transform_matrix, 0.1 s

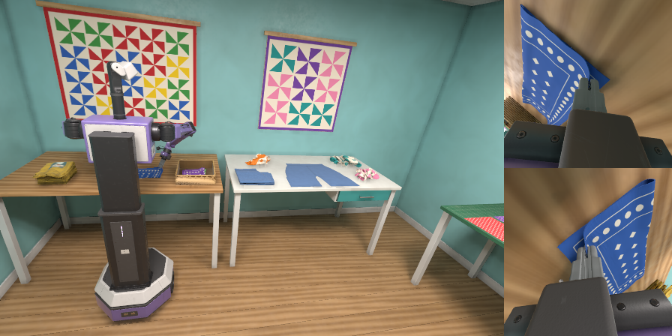R 488 -133 40, -36 38 -85, -85 23 47, 2. L 517 197 42, -37 -37 -85, 86 21 -47, 2. Base. Camera -1443 -432 881, 89 -22 -39, -20 -98 9
right matrix: -0.370 -0.855 -0.364 0.488 -0.897 0.227 0.380 -0.133 -0.242 0.467 -0.850 0.040; gripper: 0.002
left matrix: -0.354 0.859 -0.371 0.517 0.903 0.211 -0.373 0.197 -0.242 -0.467 -0.850 0.042; gripper: 0.002
base: 0.000 0.000 0.000

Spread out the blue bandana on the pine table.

right matrix: -0.380 -0.849 -0.367 0.491 -0.893 0.232 0.386 -0.135 -0.243 0.475 -0.846 0.034; gripper: 0.000
left matrix: -0.370 0.853 -0.368 0.520 0.895 0.222 -0.386 0.197 -0.248 -0.473 -0.846 0.035; gripper: 0.006
